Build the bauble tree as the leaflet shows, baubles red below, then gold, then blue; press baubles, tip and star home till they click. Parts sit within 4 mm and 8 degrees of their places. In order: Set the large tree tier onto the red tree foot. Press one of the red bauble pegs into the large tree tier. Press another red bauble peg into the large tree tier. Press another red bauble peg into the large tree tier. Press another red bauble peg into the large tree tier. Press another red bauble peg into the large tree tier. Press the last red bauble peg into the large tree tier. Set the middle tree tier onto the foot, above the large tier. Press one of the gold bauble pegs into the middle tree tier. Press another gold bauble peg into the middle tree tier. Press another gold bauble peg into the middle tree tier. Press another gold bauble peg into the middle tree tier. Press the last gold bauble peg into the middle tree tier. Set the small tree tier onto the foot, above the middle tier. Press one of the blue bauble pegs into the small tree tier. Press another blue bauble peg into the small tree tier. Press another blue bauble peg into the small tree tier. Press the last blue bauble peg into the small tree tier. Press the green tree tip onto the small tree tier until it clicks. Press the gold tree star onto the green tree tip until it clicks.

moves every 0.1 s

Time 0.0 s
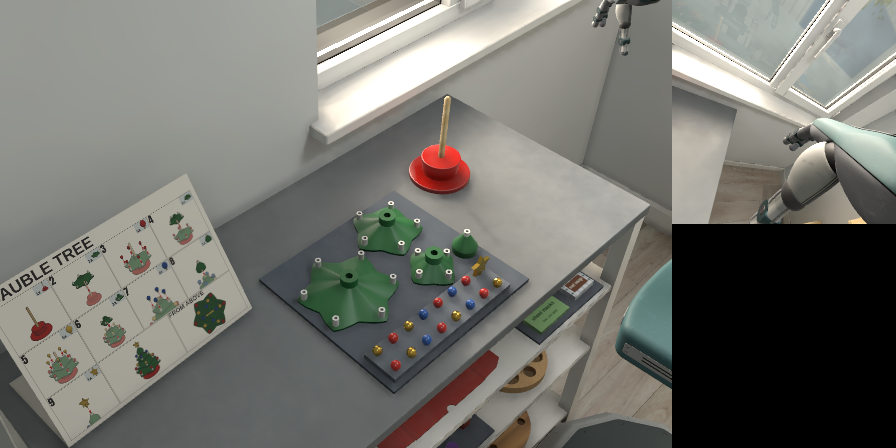C543 R640708620499600500481500598096t515488623i524605624m506606625e668658506

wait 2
Ri501500500
Ri502500500m501500500
Rm502500500
Rm502500500
hold
Ri501500500
hold
Rt500501500i500499500m500499500
R496502497t500511501i500485501m500488500
R491504492500499501500t500512501i500485501
R481508485500497501500t500515501i500487500m500488500
R471512478500495502500t500513500i500489500m500488500
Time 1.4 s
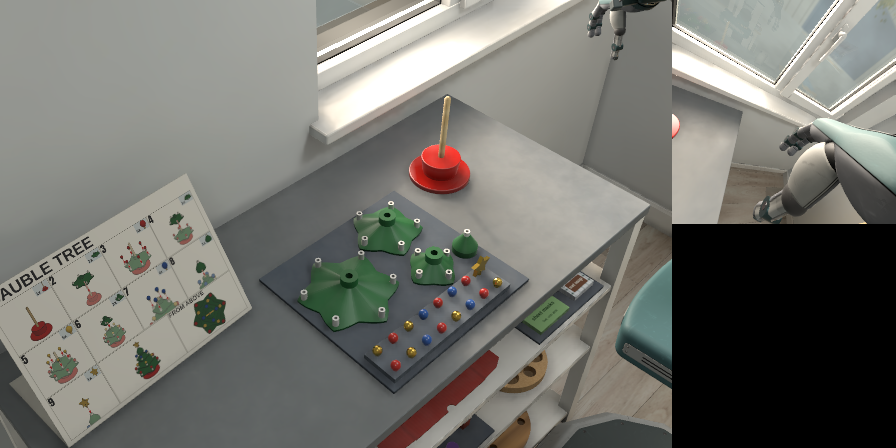C543 R636710617498600500479500598077t515500624i524590625m506594625e668658503

R463515472500494503500t500512500i500489500m500488500
R459517468500493503500t500505500i500495500m500488500
R457517466500492504500t500505500i500496500m500495500
R456518466499492504500t500504500m500496500
R455518466499492504500
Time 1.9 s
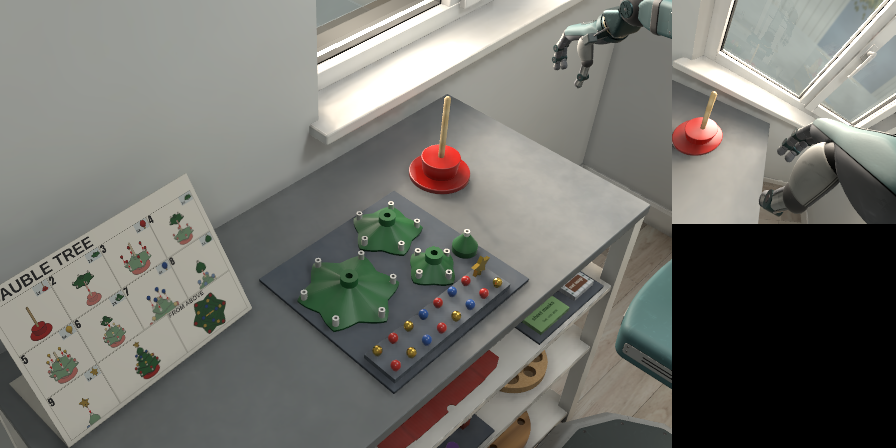C543 R614720600492600499465498594052t515513624i524580625m506580625e670658496

R454518466499491504500i500498500m500497500
R454518466498491504500t500510499i500494500m500493499
R454518465498491504500t500504500i500497500m500497500
R454518465498491504500t500499500i500501500m500502500
R455519465498491504500
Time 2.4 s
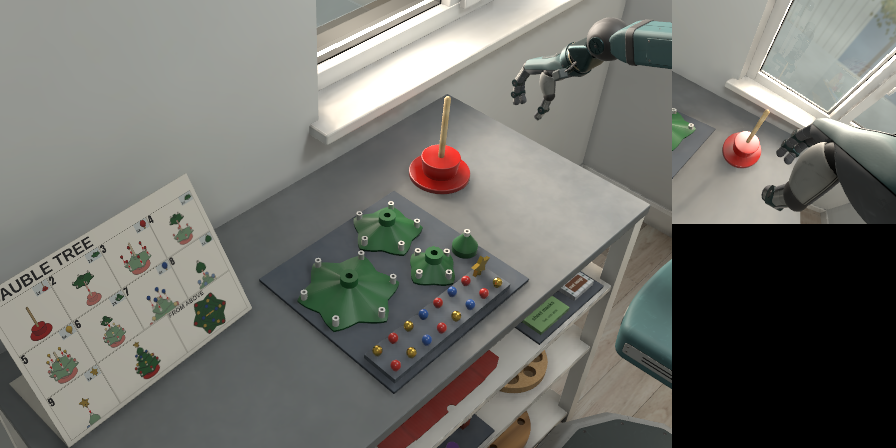C543 R592729583487599495451498587045t515517624i524577626m506577625e671658495

R454519465498491503500
R454518465498491503500
R454518465498492504500
R455518465497492504500
R455519464497492503500
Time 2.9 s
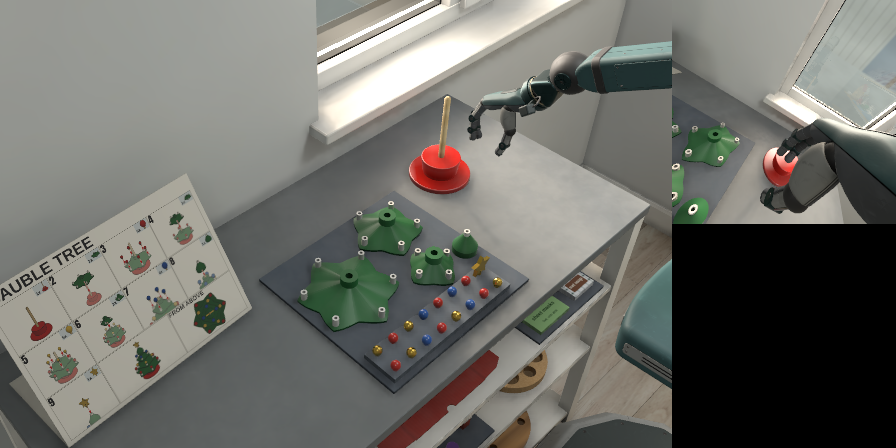C543 R569739566483598489439498579049t515515624i524579625m506579625e666658500

R455518465497492503500
R455518465497493504500
R455518465497493504500
R455518464497493503500
R455518465497494503500
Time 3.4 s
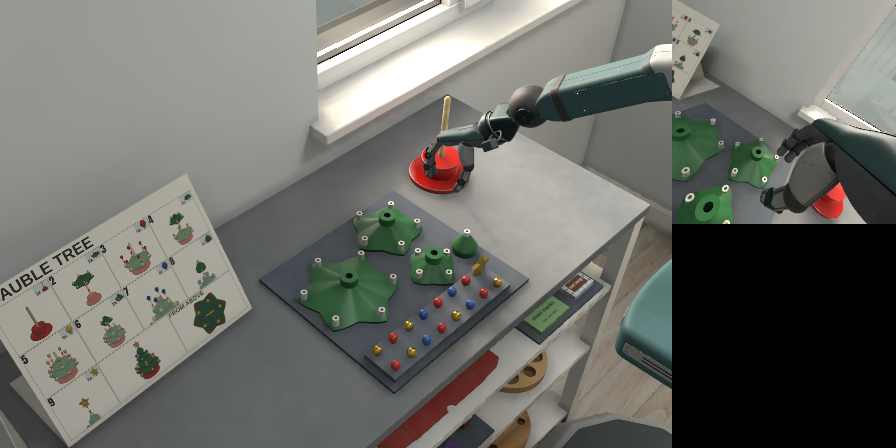C543 R547748549480596482429499571049t515515624i524579625m506579625e653659506

R456518465497494503500
R456519465497495503500
R456519465497495503500
R455518465497496503500
R456518465496496503500
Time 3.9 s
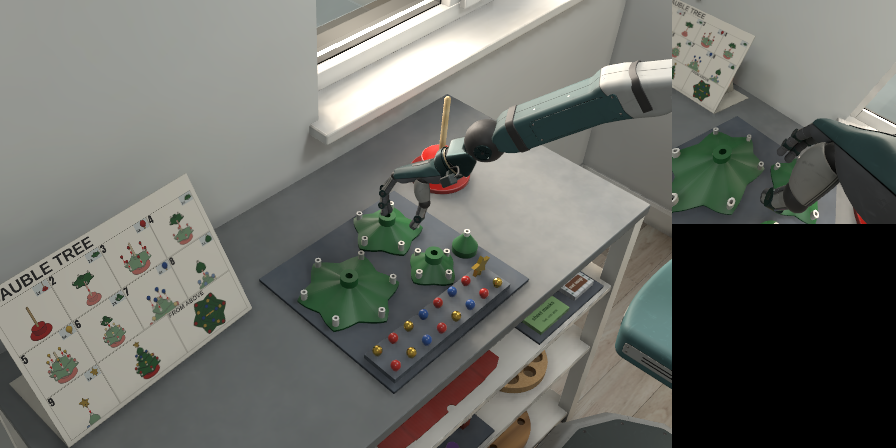C543 R524758532478594475423499564049t515515624i524579625m506579625e636665508

R457518466496496502500
R458518467497497502500
R461517470497497502500
R469513475497498502500
R478509483498499502500
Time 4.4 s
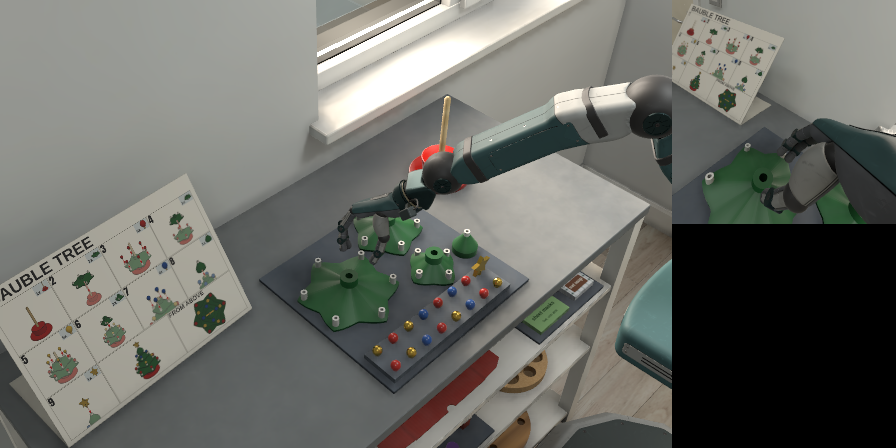C543 R506766517478592469420501560049t515515624i524579625m506579625e619674506

R488505490
R495502496
hold
hold
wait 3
R498506500
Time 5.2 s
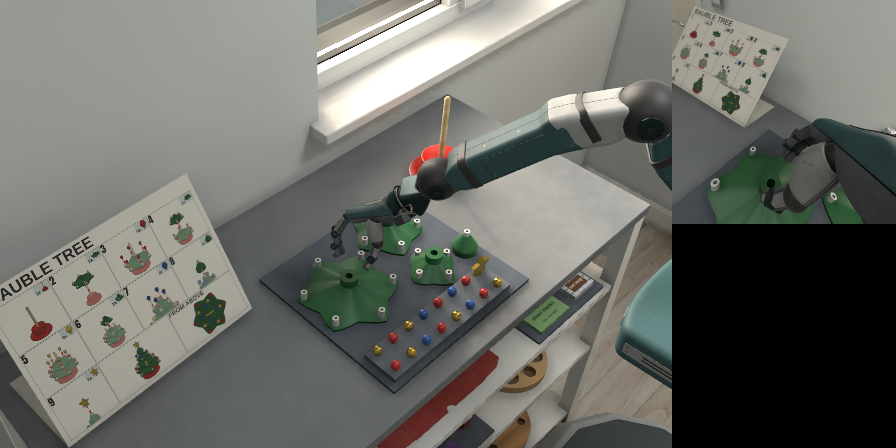C543 R503767516477592469420500560049t515515624i524579625m506579625e617676506

R497515500
R495525500
R495530501
R497526501
R499519501
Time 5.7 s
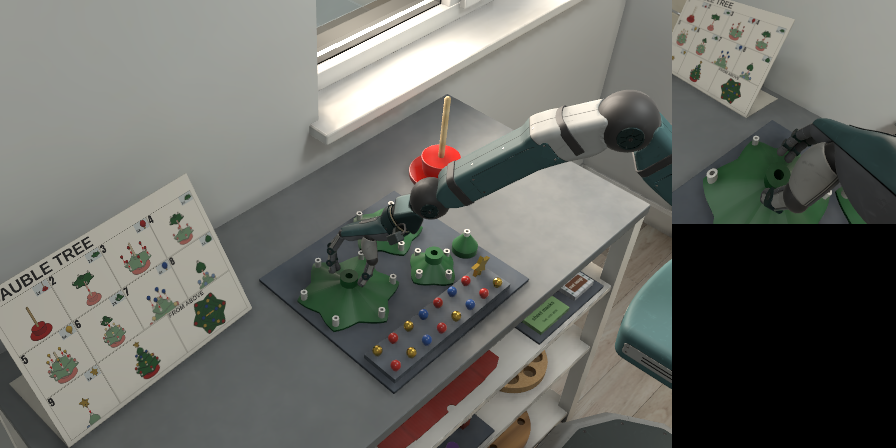C543 R501779516477592468420500560049t515515624i524579625m506579625e611681507

R500510500
hold
hold
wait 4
Rt500505500i500495500m500495500
hold
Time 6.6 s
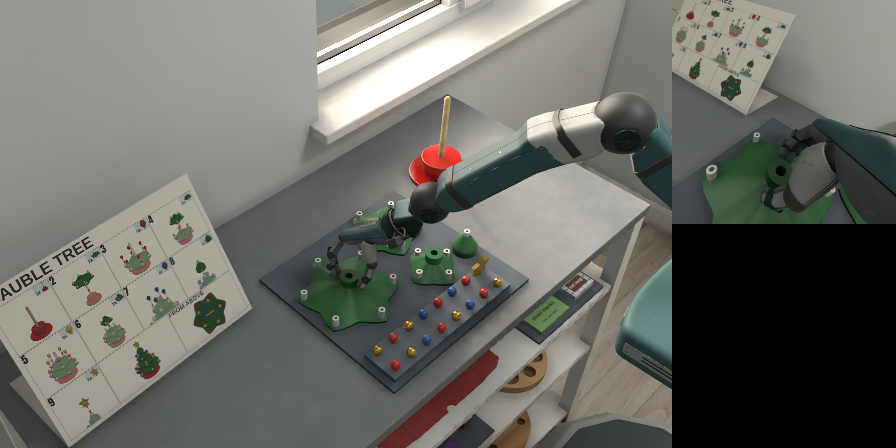C543 R501781516477592468420500560047t515516624i524578626m506578625e610682507

Rt500505500i500495500m500495500
Rt500504500i500495500m500495500
Rt500504500i500495500m500495500
Rt500504500i500495500m500495500
Rt500501500i500494500m500495500
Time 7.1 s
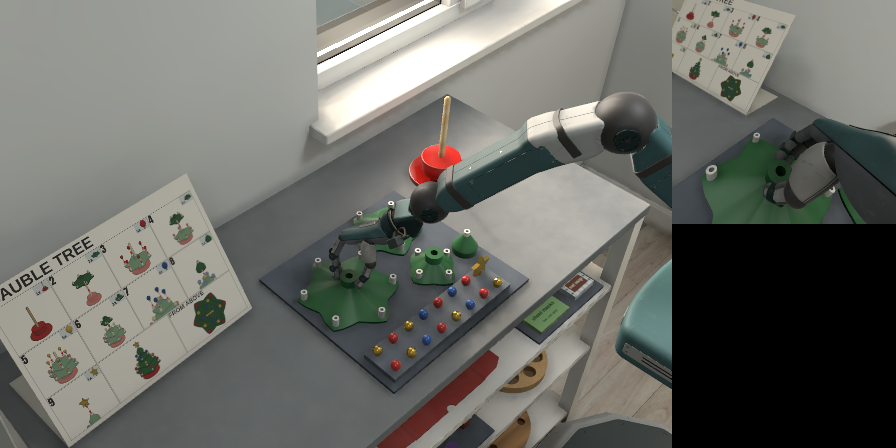C543 R501780516477592468420500560033t515522625i524569626m506570626e610682507

Rt500499500i500495500m500495500
R501500500500500500500i500494500m500494500
Rt500505499i500498499m500498499
Rt501514497i499496498m500496498
Rt502522495i499493498m500494497
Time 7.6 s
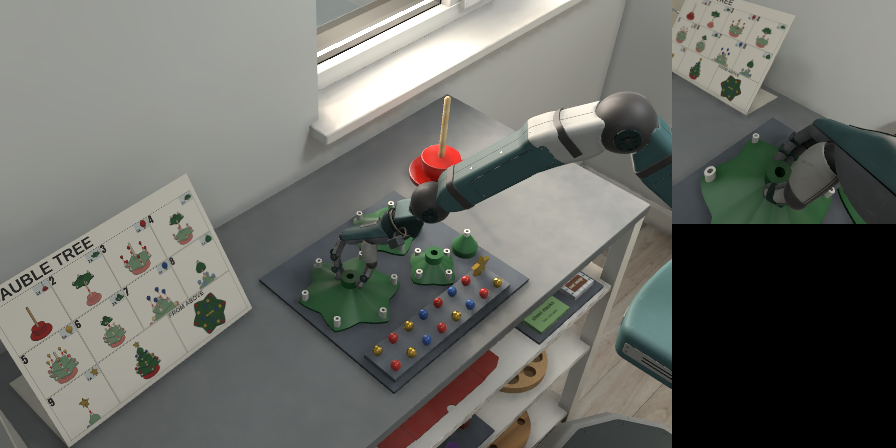C543 R502780516477592469420500560030t515521624i524565625m506568625e610682507

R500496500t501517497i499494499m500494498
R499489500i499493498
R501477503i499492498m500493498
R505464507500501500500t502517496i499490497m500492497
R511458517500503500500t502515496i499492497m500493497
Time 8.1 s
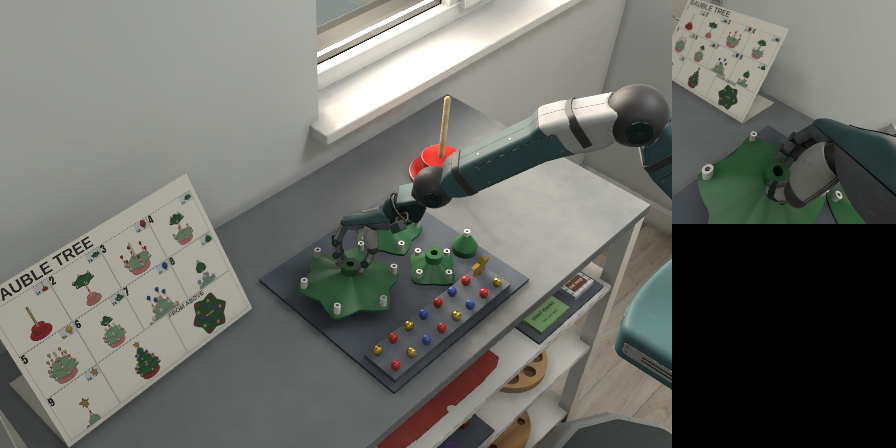C543 R503770518476592469420500561027t515524624i524566626m507566625e614679507

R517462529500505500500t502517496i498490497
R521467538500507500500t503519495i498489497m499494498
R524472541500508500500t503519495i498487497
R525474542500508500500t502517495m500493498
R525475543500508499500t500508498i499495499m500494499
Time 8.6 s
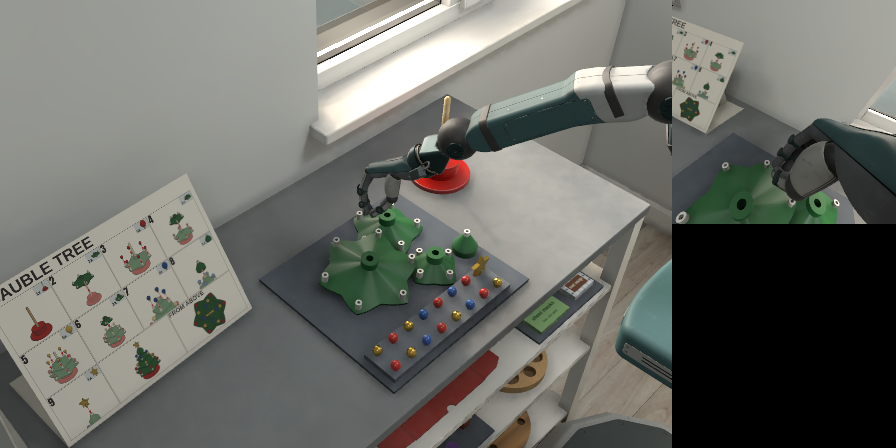C543 R514754538472592472429500571000t517543619i523555623m506559622e627670510

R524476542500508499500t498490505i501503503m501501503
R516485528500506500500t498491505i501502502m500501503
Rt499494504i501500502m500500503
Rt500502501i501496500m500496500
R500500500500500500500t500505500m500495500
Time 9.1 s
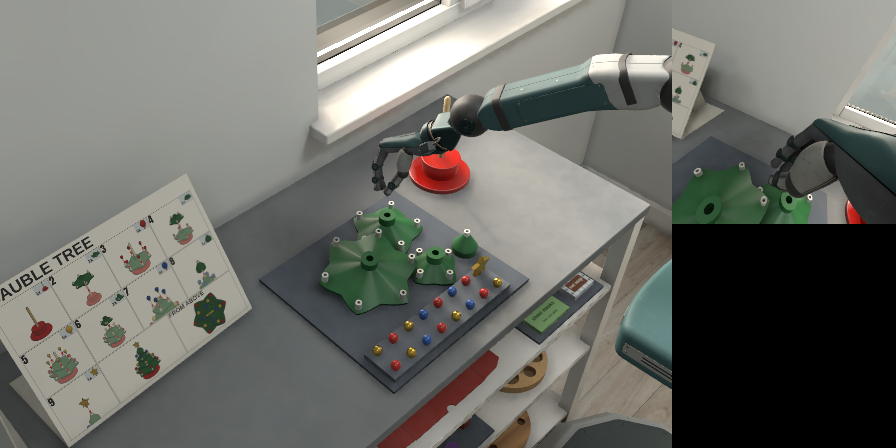C543 R519749547470592474434500575003t515537624i524554625m506556625e632667512

Rt500501500i500498500m501500500
R499502496501499500500t500485500i500518500m500515500
R497507492501497500500t500476500i501524500m500518500
R495514485503494500500i500521500m500520500
R493520478504491500500i499512500m500512500
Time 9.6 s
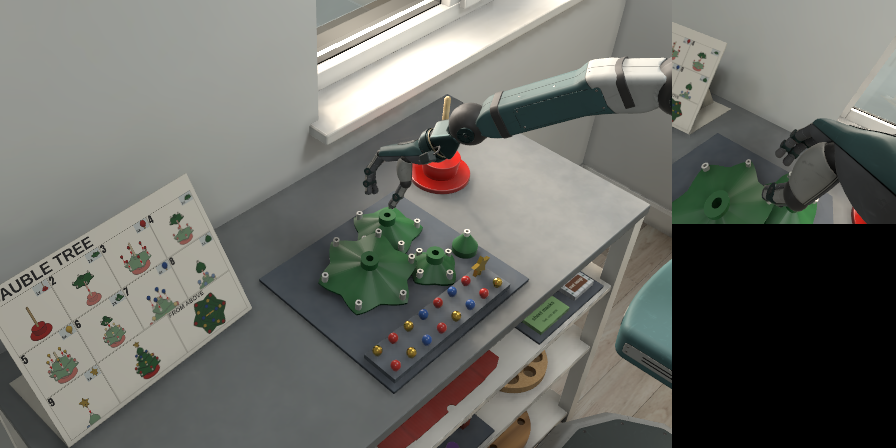C543 R518753542472593475430497571043t515517625i524576626m507575625e631668511

R491526470505489500500i499505500
R489529466506487500500
R489528467506487500500
R491526470505489500500
R493519477504492501500
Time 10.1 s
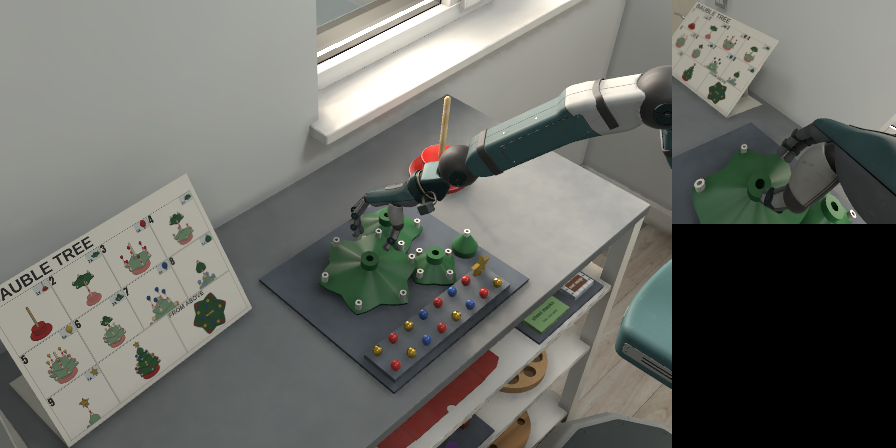C543 R513765528477595479417492556049t515515624i524579625m507579625e624672509

R495512484503494501500
R498506490
R499503496
hold
hold
hold
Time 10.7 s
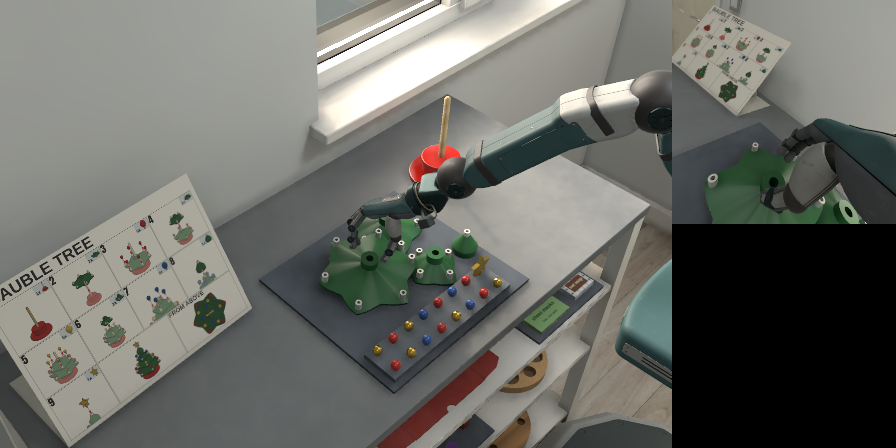C543 R512769524477595480415490551049t515515624i524579625m507579625e621673508

hold
hold
R501508500
R501516501
R500520502
R500519502
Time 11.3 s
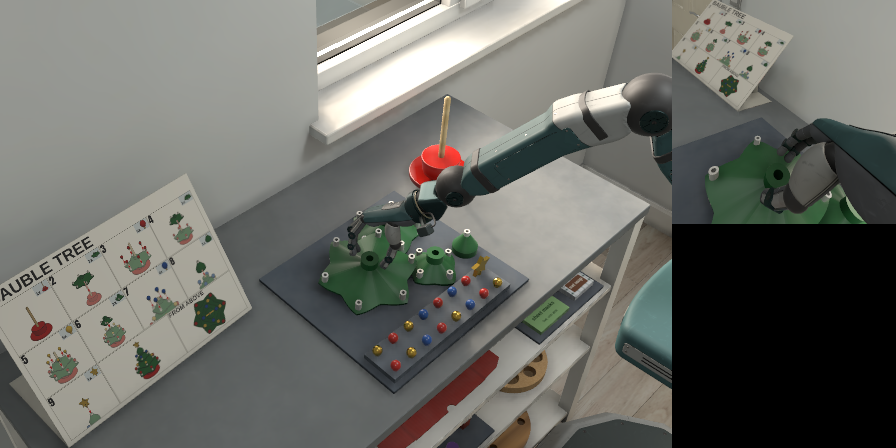C543 R512775524477595480415490551049t515515624i524579625m507579625e619675508

R500512502
hold
hold
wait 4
Rt500507500i500495500m500495500
hold
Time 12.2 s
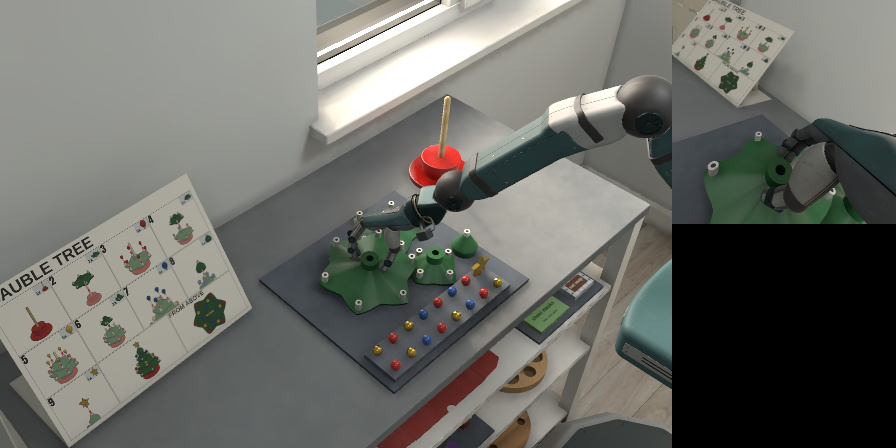C543 R512777525477595481415490551044t515518624i524577626m507577625e618676509

Ri500495500m500495500
Rt500504500i500495500m500495500
Rt500504500i500495500m500495500
Ri500495500m500495500
Rt500499500i500494500m500495500
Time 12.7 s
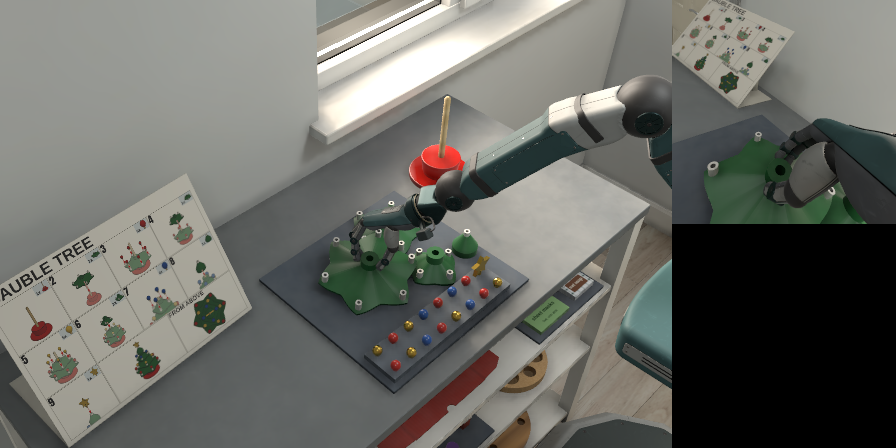C543 R512777525477595481415490551032t515523625i524570626m507571625e618676509

Ri500494500m500499500
Rt500501500i500499500
Rt501510498i500497499m499497499
Rt501518496i499494498m499493498
Rt502523494i499490497m499489496
R500496500t502521494
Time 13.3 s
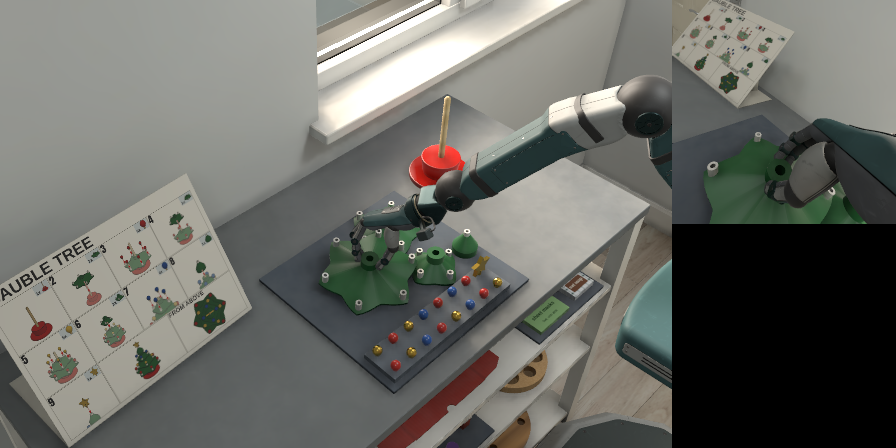C543 R512777525477595481415490551028t515525624i524567625m506569625e618676509

R500487500i498489497
R502474504499501500500
R506461510499503500500
R512456522499505500500t501518495i499490497m500492498
R518459534499508500500t501520494i499489496m500491497
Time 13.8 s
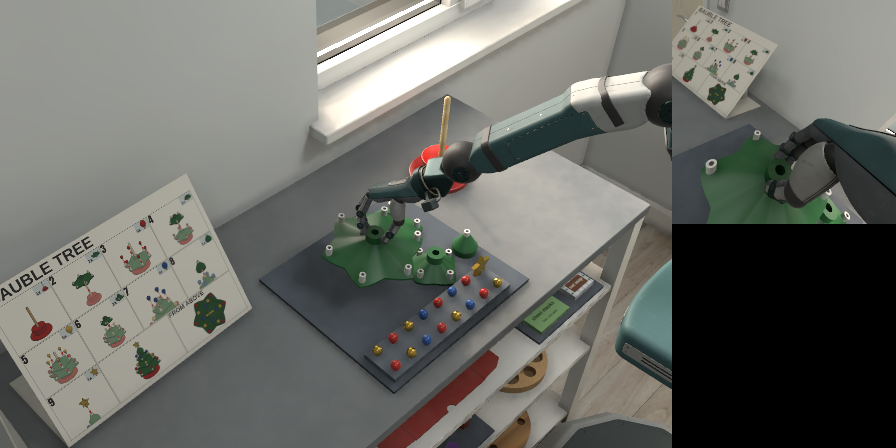C543 R515761531476595481418490556027t515525624i524567625m506568625e626670508

R522465542498511500500
R523469546497512500500i498489497
R524470547498512500500
R524471548498512500500
R525470548498512500500
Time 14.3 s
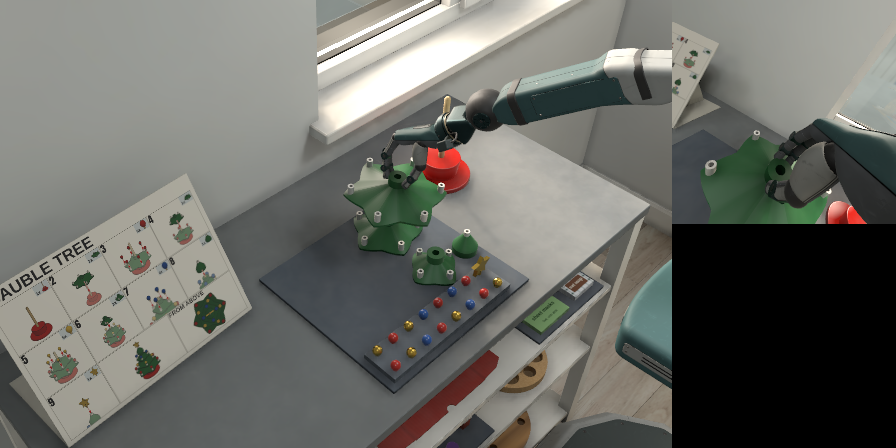C543 R527745554471594482431493572027t515525624i524567625m506568625e638665511

R525470548498512499500
R525470548498512500500
R525470548498512500500
R525470548498512500500
R525470548498512500500
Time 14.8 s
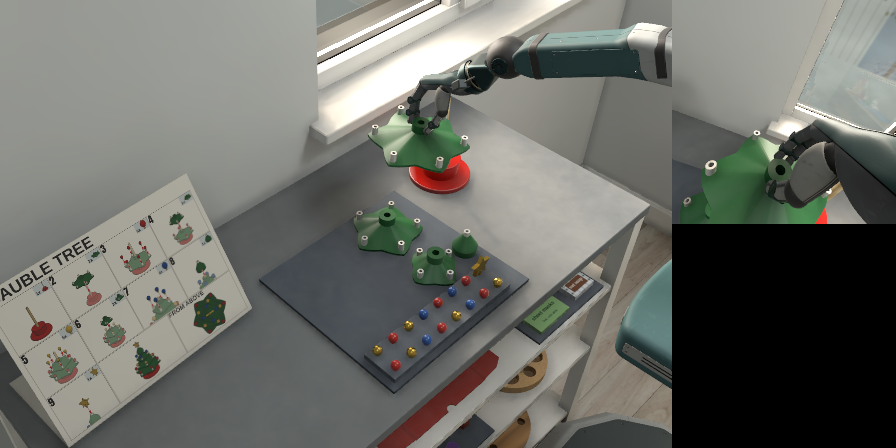C543 R540730577468593484449497586027t515525624i524567625m506568625e645663514

R525471548498512500500
R525471548498512501500
R525472548499512501500
R526473549499512501500
R525486545499511501500
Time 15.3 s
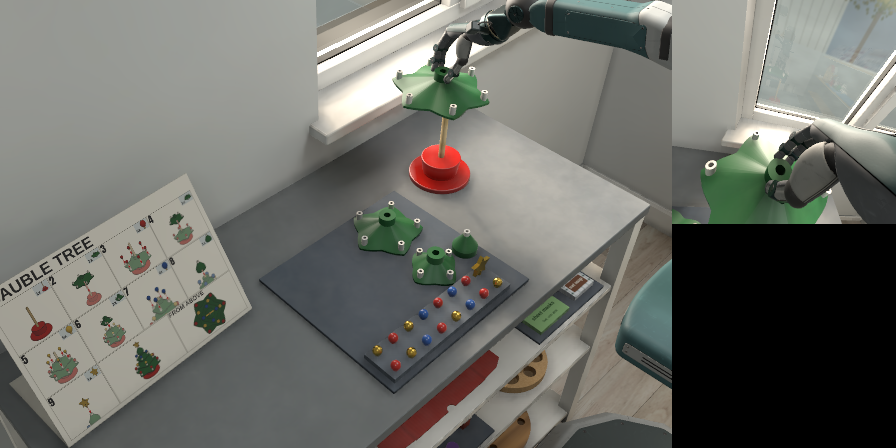C543 R552716602463592489468499595027t515525624i524567625m506568625e647663519

R521508538499509500500
R514523526499506500500
R507524513
R504516504
R502507501
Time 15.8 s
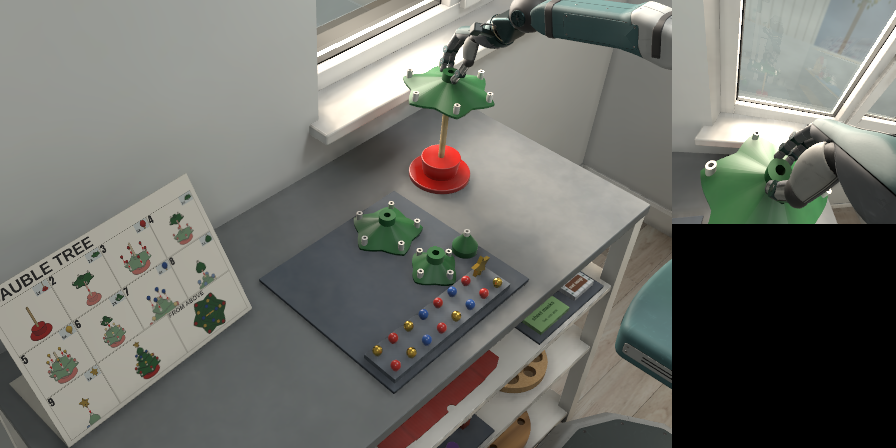C543 R557725610462592490475500597027t515525624i524567625m506568625e646665523

hold
hold
hold
hold
Rt503520494i498488496m501491497
hold
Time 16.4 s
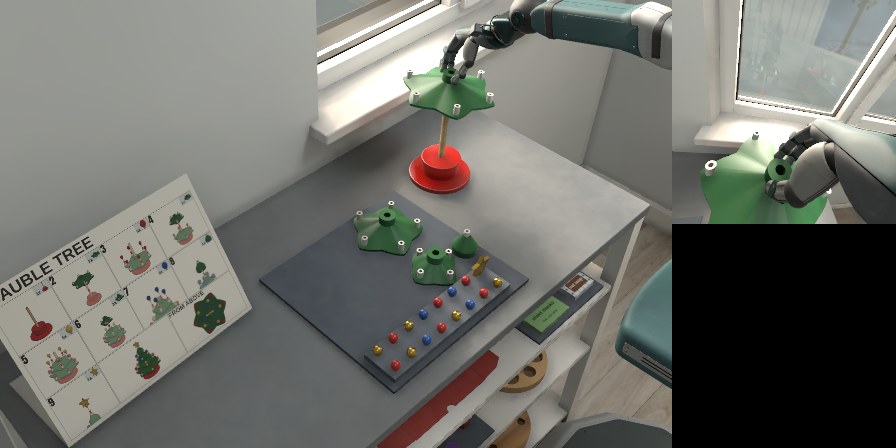C543 R557725611462592490475500597027t515525624i524567625m506568625e646665524

hold
R500500500500499499500
R500500500501498498500
R500501500502497498500
R499502500502497498500
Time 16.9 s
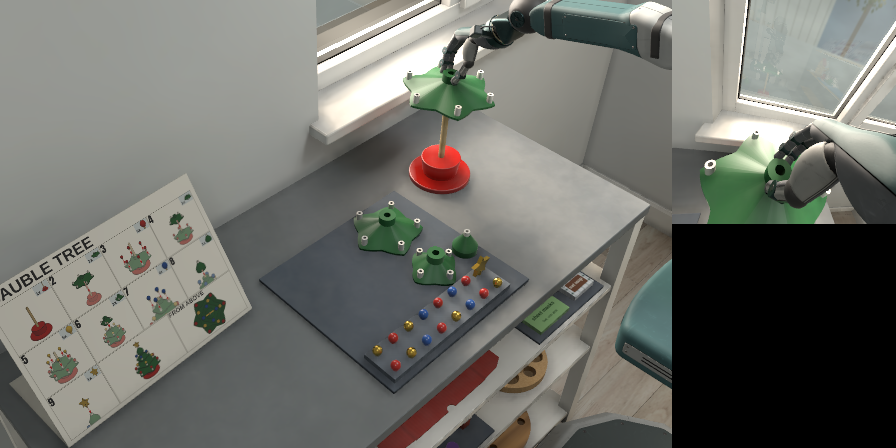C543 R557725611465593491472499596027t515525624i524567625m507568625e645665524

R499504500501497498500
R499507500501498498500
R500511500
R501516499
R501524499
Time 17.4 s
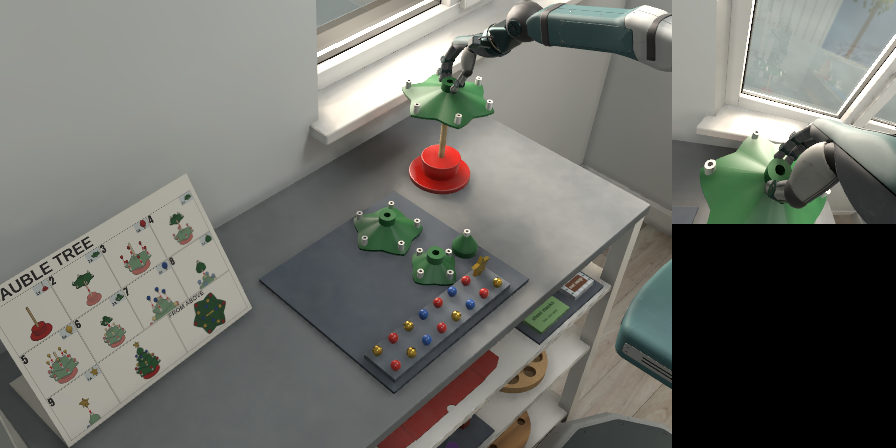C543 R557732611467594491469499595027t515525624i524567625m507568625e645666525

R500532500
R500537500
R500539500
R500539500
R500539500
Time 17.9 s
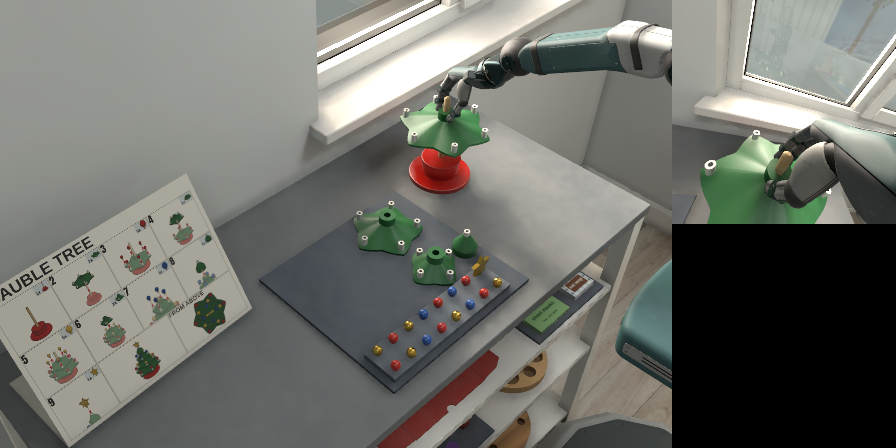C543 R557749611467594490469499595027t515525624i524567625m507568625e641669529

R500538500
R501536500
R501528500
R501520500
R500513500
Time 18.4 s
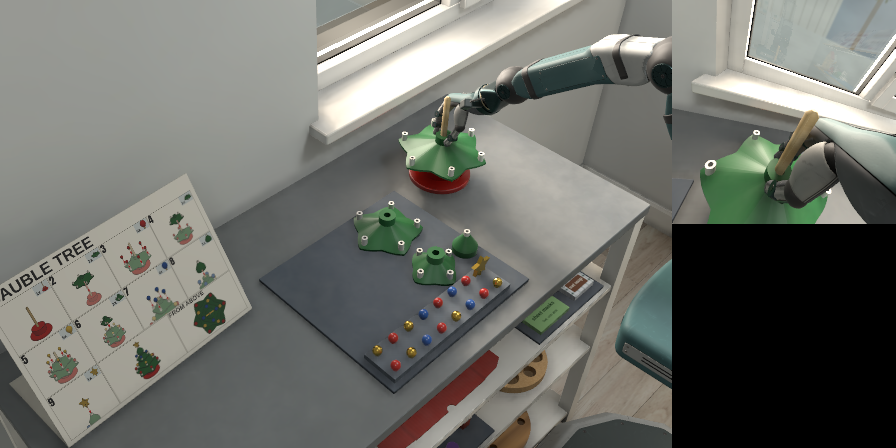C543 R557767611467594491469499595027t515525624i524567625m507568625e637673533

R500510500
R500505500
hold
hold
R500500499t501510498i499494499m500496499
Rt500499500i500499500m500499500
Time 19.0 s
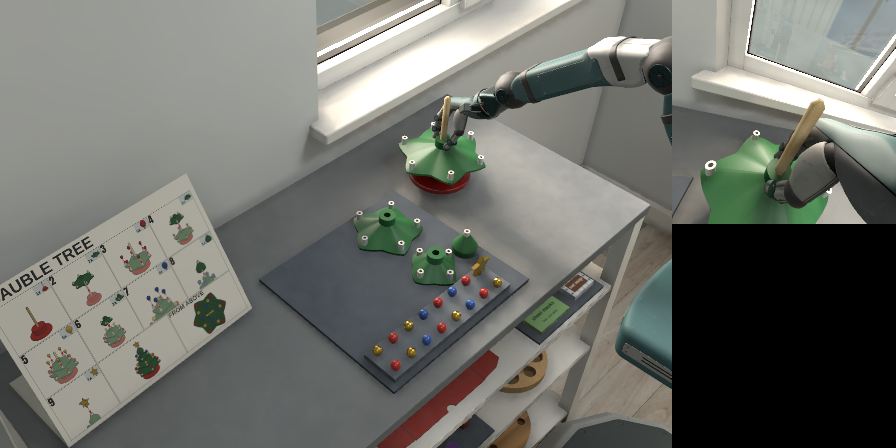C543 R557769611467594491469499595028t515525624i524567625m507568625e636673534

Rt500498500i500502500m500502500
R500500500t500496500i500504500m500504500
Rt500493500i500509500m500509500
Rt500492500i500509500m500508500
Rt500496500i500506500m500505500
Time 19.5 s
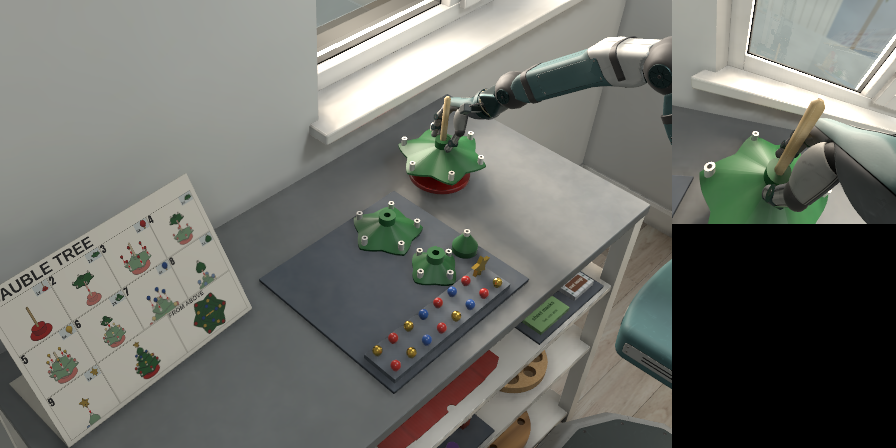C543 R557769611467594491469499595043t515517624i524575625m507576625e636673534

hold
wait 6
R500495500
R500488500
R500476499500499500500
R499463498
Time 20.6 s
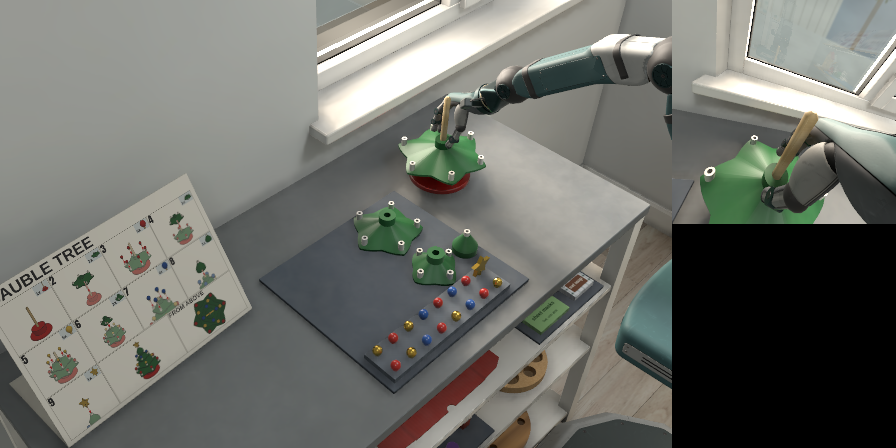C543 R557764611467594491469499595046t515516624i524577625m507578625e638672532

R495453495501498499500
R489449490501496499500
R480458482501492498500
R470474472502488497500
R465491464503486496500
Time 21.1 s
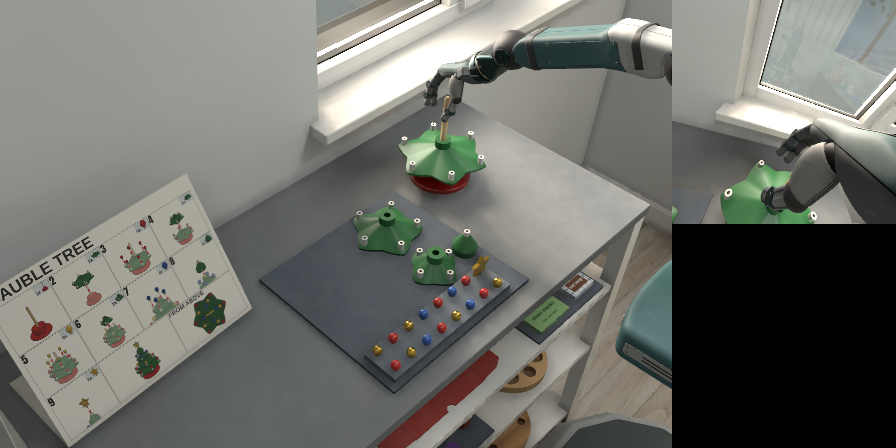C543 R551744605470595490461498592046t515516624i524578625m507578625e640668526

R465504457503485496500
R470510452503484496500
R476513449503484496500
R481512447504484497500
R485512445504484497500
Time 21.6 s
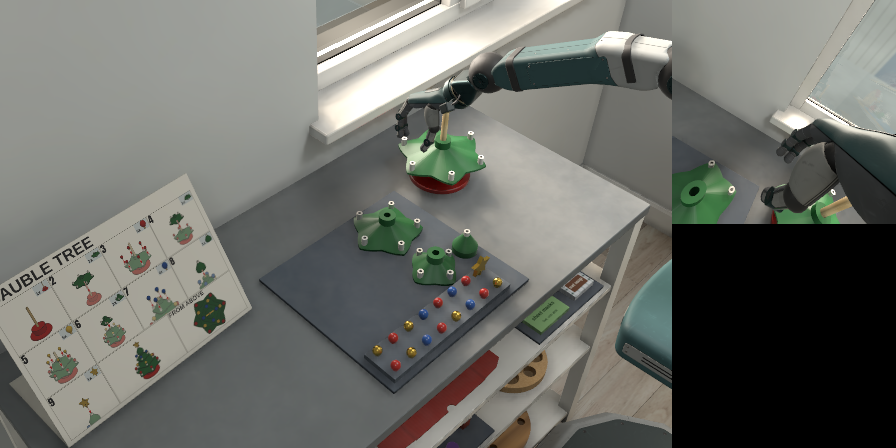C543 R536747580481598489435496576046t515516624i524578625m507578625e636668520

R488512444503485497500
R490512443503485497500
R492513443504484497500
R493512443504484497500
R493512443504484497500
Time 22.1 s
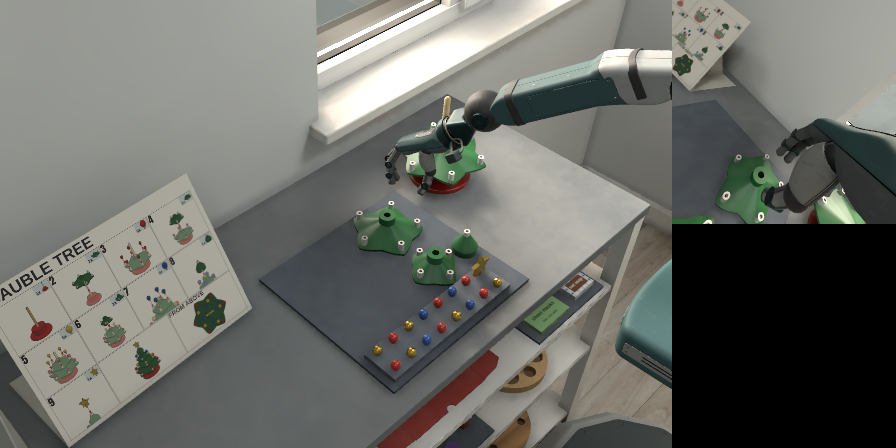C543 R531754552489599492416495554046t515516624i524578625m507578625e636666512

R493512443504484497500
R493512442504483498500
R494512442504483498500
R494512442504483498500
R494512442504483498500
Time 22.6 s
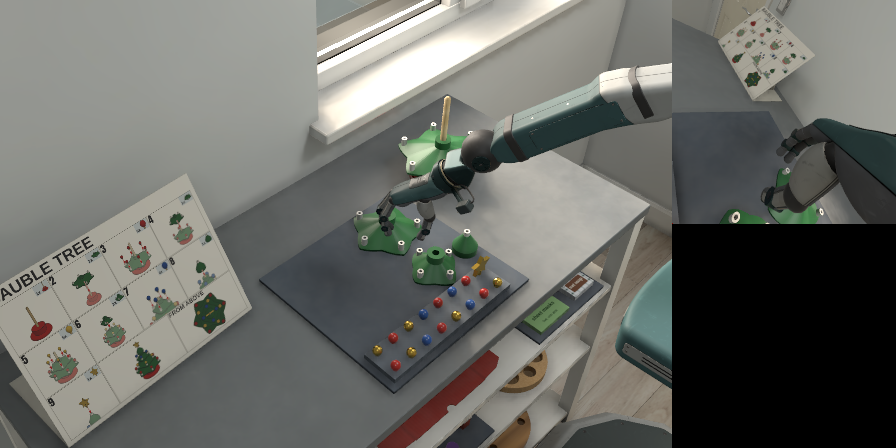C543 R528760523495600498403496525046t515516624i524578625m507578625e635665505

R494512442504483499500
R494512442504483499500
R494512442504483499500
R494512441504483499500
R495512442504483499500
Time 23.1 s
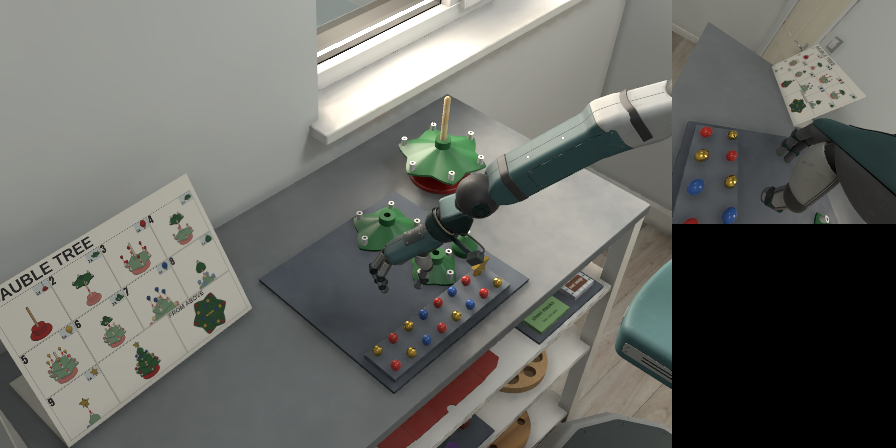C543 R525766495497600505400498494046t515516624i524578625m507578625e630667497

R495512442504483499500
R495513444504484500500
R496513449503485500500
R497514461503489500500
R499514476501494500500
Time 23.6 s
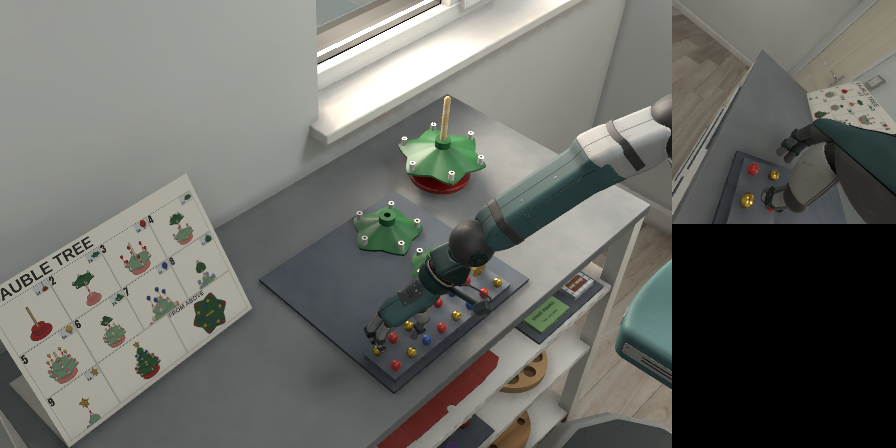C543 R522773470497599511405500468046t515516624i524578625m507578625e623672489

R500512489
hold
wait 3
R500500500
hold
hold
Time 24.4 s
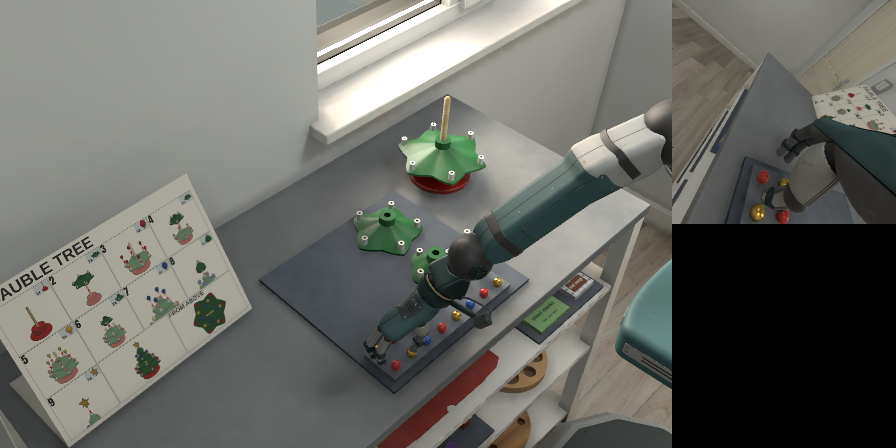C543 R522776467496599511406500466046t515516624i524578625m507578625e621673488

R500506501t500511500i500489500m500489500
R500513501t500505500i499497500m500498500
R500516501t500504500i499496500m500497500
R500516501t500503500i500495500m500495500
R501514501i500495500m500495500
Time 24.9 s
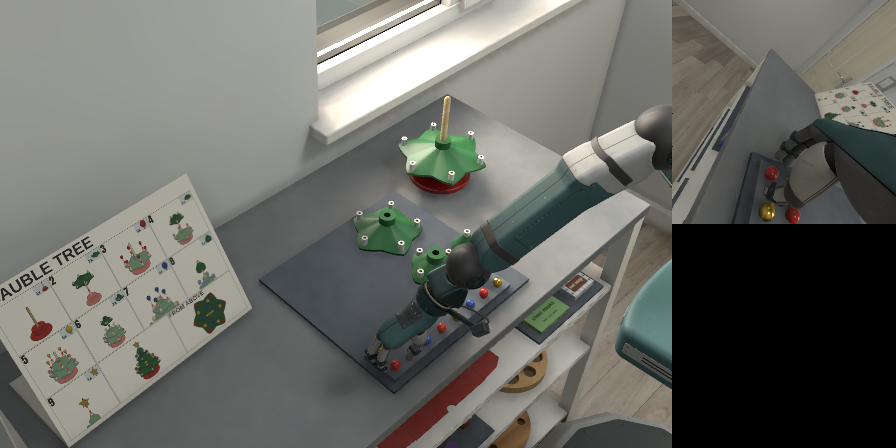C543 R522782467496599511406500466034t515523624i524571626m507572625e618675488

R501511500t500504500i500495500m500495500
R500506500
R500502500t500510498i499494499m499495499
Rt500503499i500498499m500498499
Rt500499500i500501500m499500500
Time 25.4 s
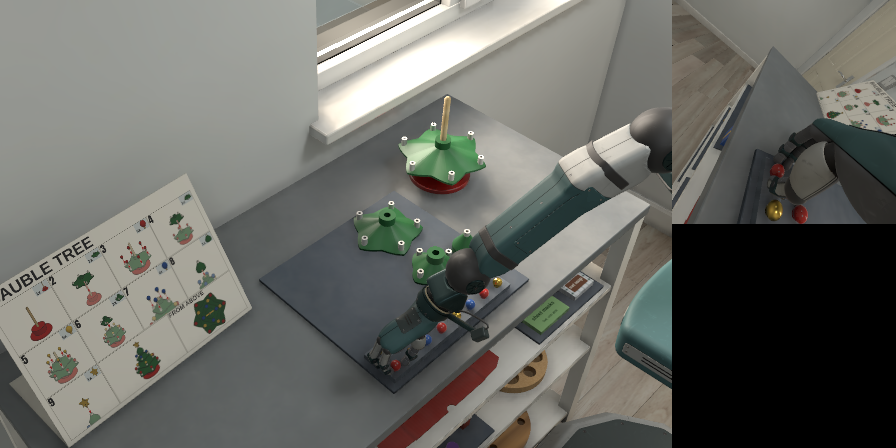C543 R522785467496599511406500466018t515531623i523564625m506565625e617676487

Rt500496501m500502500
Rm500501501
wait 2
R500500500
hold
Rt500505500i500495500m500494500
hold
Rt500505500i500495500m500494500
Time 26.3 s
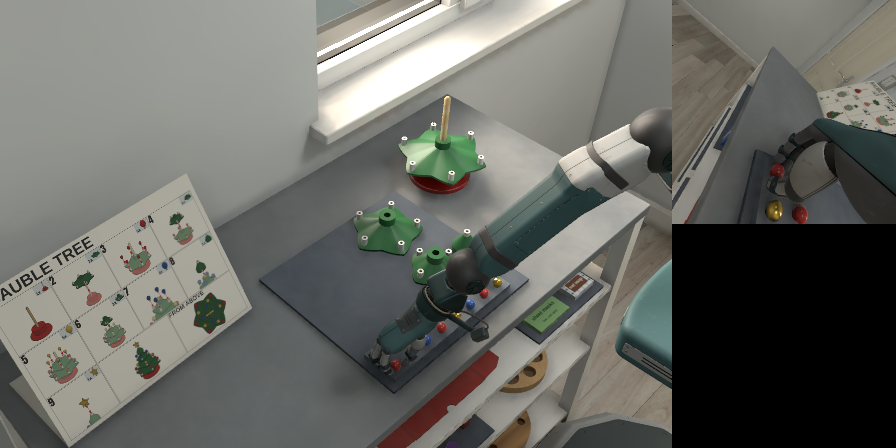C543 R522785467496599511406500466016t515531624i524562625m506561626e617676487

Rt500504500i500495500m500494500
Rt500501500i500495500m500494500
Rt500503499i500498499m500498498
Rt501511497i499495498m500495497
Rt502519493i498493496m499492495
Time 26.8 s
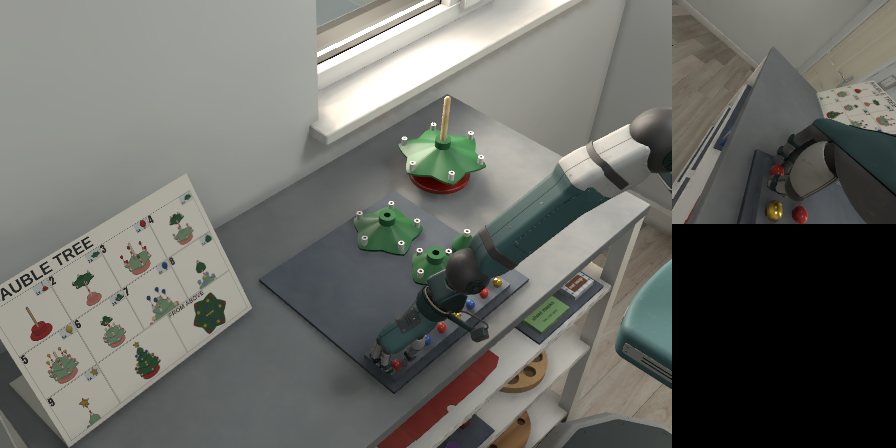C543 R522785467496599511406500466011t516533624i524559625m506559625e617676487

R500499500t502521493i498491497m499491496
R500492500i498490497m499490496
R501483502t501516494i499491497m500491496
R504472509500501501500t500512496i499492497m500493497
R508466519500503500500
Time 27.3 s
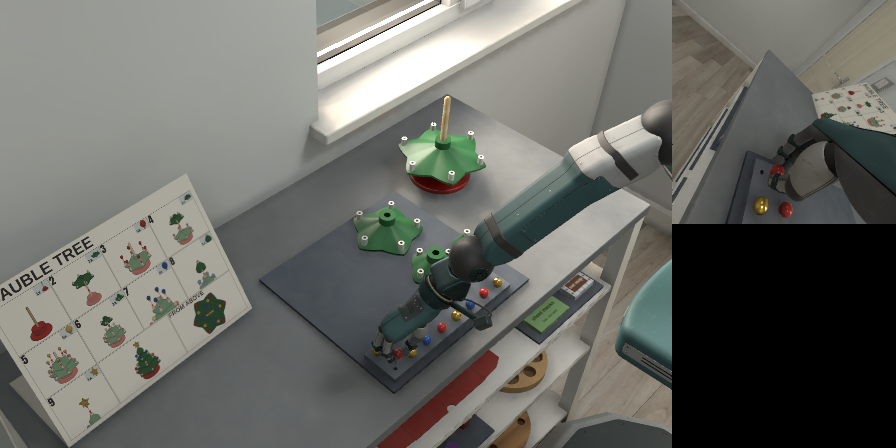C543 R523779469496599511406500467010t516534624i524559625m506558625e621673488

R515473533500506500500i499493498
R520485545500508500500t501515495
R522493551500509500500t501517494i499492497m500492496
R522495553500510499500t502518494i498490497m500491496
R522496553500511499500t502519493i498490496
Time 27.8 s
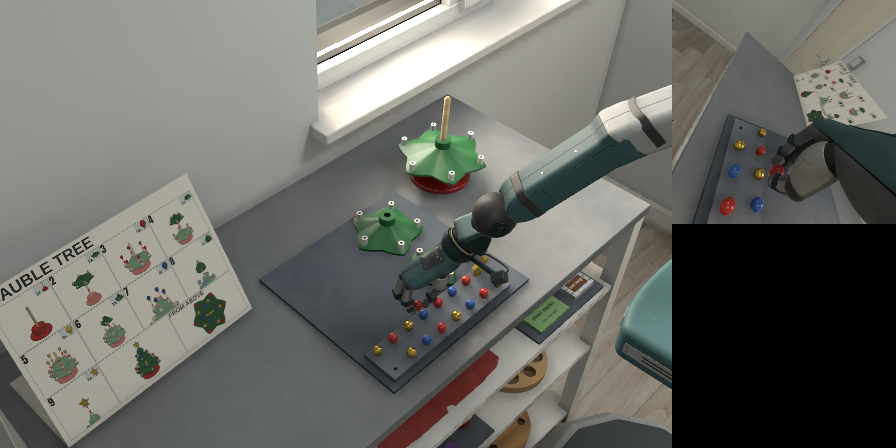C543 R534770492497599512402500483010t515534624i524559625m506558625e633666496

R522496554500511500500
R523496555501511500500
R523496555501512499500
R523497555500512499500
R523497555500513500500
